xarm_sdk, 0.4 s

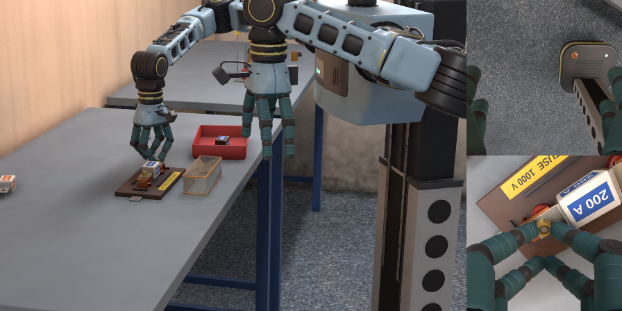R 472 -244 903, 0 0 -100, 87 49 0, 9, tips 18 -12 130, 19 13 130, -19 6 129, -19 -7 129. L 362 359 1106, 0 0 -100, 0 -100 0, 112, tips 19 66 131, 19 -66 131, -19 -66 131, -19 66 131. Base. Camera 713 1545 1466, -23 -93 -30, -97 24 0
right.set_servo_cartesian([472.5, -244.5, 902.5, -179.9, -0.1, 119.3])
right.set_gripper_position(66)
right.move_thumb(18.1, -12.2, 130.4)
right.move_index(18.6, 12.7, 130.0)
right.move_middle(-18.6, 6.2, 129.1)
right.move_ring(-18.6, -6.6, 128.8)
left.set_servo_cartesian([362.1, 358.9, 1105.8, -179.9, 0.1, 0.0])
left.set_gripper_position(850)
left.move_thumb(18.6, 66.1, 131.0)
left.move_index(18.6, -66.1, 131.1)
left.move_middle(-18.6, -66.1, 131.1)
left.move_ring(-18.6, 66.1, 131.0)
base.move(0.0, 0.0, 0.0)

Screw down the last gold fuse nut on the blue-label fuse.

right.set_servo_cartesian([454.7, -244.3, 902.5, -179.8, 0.0, 65.8])
right.set_gripper_position(0)
right.move_thumb(19.1, -2.2, 126.3)
right.move_index(18.6, -1.6, 123.8)
right.move_middle(-18.6, -5.2, 123.7)
right.move_ring(-18.6, 4.7, 123.6)
left.set_servo_cartesian([361.9, 358.9, 1105.9, -179.9, 0.1, 0.0])
base.move(0.1, 0.2, 0.0)
